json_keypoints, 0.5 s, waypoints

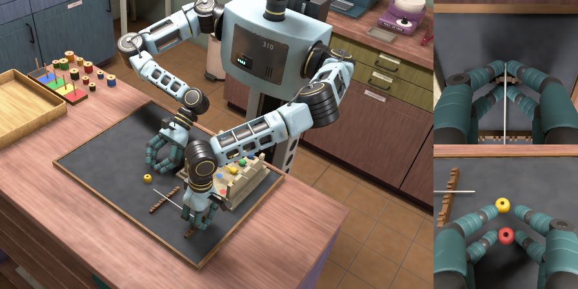R 522 -54 41, 79 0 -62, 0 -100 0, 17, tips 19 -16 131, 19 16 131, -19 18 131, -19 -18 132. L 588 165 30, 0 5 -100, 100 0 0, 0, tips 19 8 131, 19 -8 131, -19 -8 131, -19 7 131. Base. Camera 1174 576 949, -62 -41 -67, -61 79 8
{"right": {"points": [427.5, -53.9, 114.9, 521.9, -35.5, 40.7, 522.0, -72.1, 40.8], "thumb": [18.6, -16.4, 131.0], "index": [18.6, 16.4, 130.6], "middle": [-18.6, 18.0, 131.4], "ring": [-18.6, -17.9, 131.8]}, "left": {"points": [588.0, 158.9, 149.6, 597.8, 164.8, 29.7, 577.8, 164.8, 29.8], "thumb": [18.5, 7.6, 131.0], "index": [18.6, -8.0, 131.0], "middle": [-18.6, -8.2, 130.8], "ring": [-18.6, 7.4, 130.9]}, "base": [0.0, 0.0, 0.000]}

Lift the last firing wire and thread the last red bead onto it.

{"right": {"points": [438.9, -67.8, 153.9, 528.0, -39.7, 76.3, 524.0, -75.1, 67.7], "thumb": [18.6, -16.3, 130.8], "index": [18.6, 16.3, 130.7], "middle": [-18.6, 13.9, 130.5], "ring": [-18.6, -14.9, 130.8]}, "left": {"points": [568.0, 161.2, 191.3, 577.7, 167.0, 71.5, 557.7, 167.1, 71.5], "thumb": [18.5, 4.4, 129.5], "index": [18.6, -1.0, 128.3], "middle": [-18.6, -2.8, 128.6], "ring": [-18.6, 1.9, 128.5]}}
